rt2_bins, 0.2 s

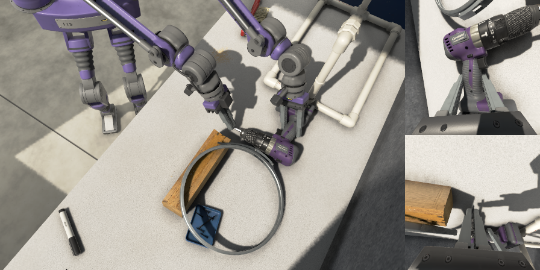R 565 403 42, 32 37 -87, -76 65 0, 4. L 618 587 31, 46 6 -89, -69 -61 -39, 40. Camera 1011 191 927, -43 12 -89, 21 98 3

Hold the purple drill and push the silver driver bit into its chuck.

0 133 134 128 128 128 128 255 128 128 128 128 128 128 158
